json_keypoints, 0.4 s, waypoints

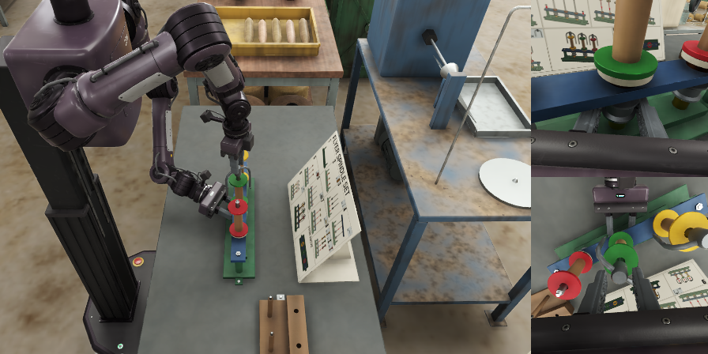R 382 -1 273, 0 -1 -100, 35 94 0, 30. L 385 1 56, 88 -40 -25, -41 -91 1, 38. Base. Camera 424 -877 1124, 3 70 -72, 100 -3 2
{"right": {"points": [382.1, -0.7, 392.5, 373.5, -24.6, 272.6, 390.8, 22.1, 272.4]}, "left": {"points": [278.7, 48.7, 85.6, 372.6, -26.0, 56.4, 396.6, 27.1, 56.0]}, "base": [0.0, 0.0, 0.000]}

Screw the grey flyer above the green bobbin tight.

{"right": {"points": [382.4, -0.5, 392.6, 379.0, -10.5, 272.7, 386.0, 8.2, 272.6]}, "left": {"points": [278.8, 49.3, 85.8, 380.8, -7.6, 56.6, 389.0, 10.7, 56.5]}}
